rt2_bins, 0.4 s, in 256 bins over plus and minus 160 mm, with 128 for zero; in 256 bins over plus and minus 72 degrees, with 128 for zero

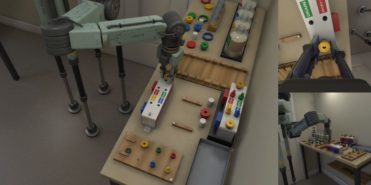R 584 33 95, 0 0 -100, -98 -19 0, 25. Base. Camera 1058 -512 889, -48 40 -78, 65 76 -1

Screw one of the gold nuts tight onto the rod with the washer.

0 128 128 129 128 128 159 170 128 128 128
